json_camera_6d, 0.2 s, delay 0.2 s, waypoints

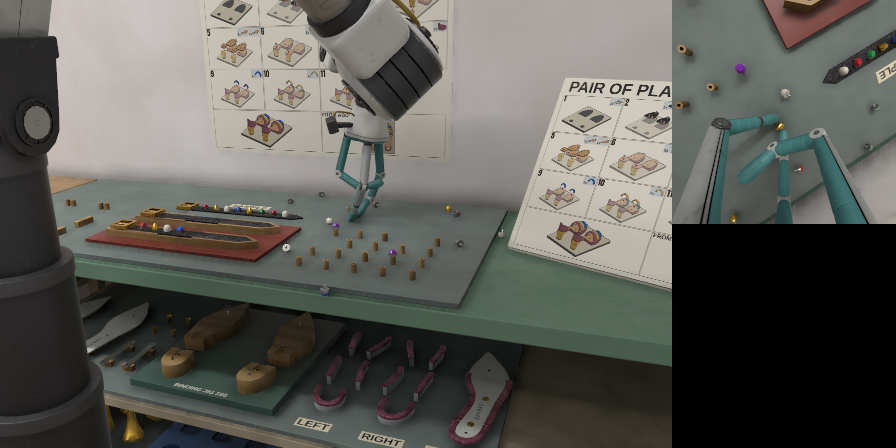R 27 -22 1192, -17 92 37, -14 -39 91, 39, tips 0 -17 200, -38 -22 123, -15 8 200. Base. Camera 361, -3 -95 -30
{"arm": {"position": [0.027, -0.022, 1.192], "rotation": [-0.976, -0.101, -0.191, -0.138, -0.390, 0.910], "gripper": 0.039, "thumb": [0.000, -0.017, 0.200], "index": [-0.038, -0.022, 0.123], "middle": [-0.015, 0.008, 0.200]}, "base": [0.000, 0.000, 0.000]}

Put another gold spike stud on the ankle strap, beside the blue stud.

{"arm": {"position": [0.027, -0.022, 1.192], "rotation": [-0.978, -0.092, -0.188, -0.138, -0.390, 0.910], "gripper": 0.031, "thumb": [0.000, -0.010, 0.199], "index": [-0.038, -0.022, 0.123], "middle": [-0.009, 0.005, 0.199]}, "base": [0.000, -0.001, 0.000]}
